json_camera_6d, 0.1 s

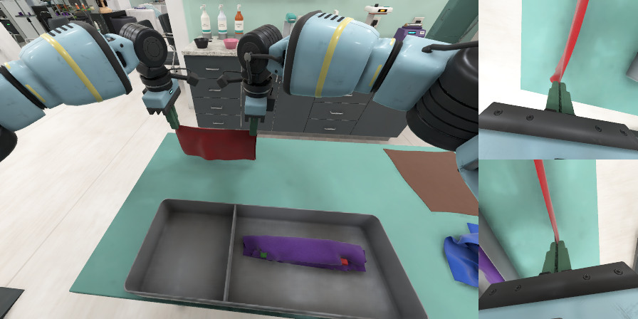R 41 -86 497, 0 62 78, 10 -78 62, 2. L -196 -108 520, 2 63 78, -11 77 -62, 2. Base. Head 0 46. Camera 1267, 0 -70 -72
{"right": {"position": [0.041, -0.086, 0.497], "rotation": [-0.995, -0.077, 0.059, 0.096, -0.779, 0.620], "gripper": 0.002}, "left": {"position": [-0.196, -0.108, 0.520], "rotation": [0.994, 0.077, -0.083, -0.112, 0.774, -0.624], "gripper": 0.002}, "base": [0.000, 0.000, 0.000], "head": [-0.001, 0.801]}

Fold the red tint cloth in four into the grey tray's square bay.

{"right": {"position": [0.041, -0.085, 0.497], "rotation": [-0.995, -0.075, 0.061, 0.096, -0.779, 0.620], "gripper": 0.003}, "left": {"position": [-0.196, -0.108, 0.520], "rotation": [0.994, 0.078, -0.081, -0.112, 0.774, -0.623], "gripper": 0.003}, "base": [0.000, 0.000, 0.000], "head": [-0.001, 0.801]}
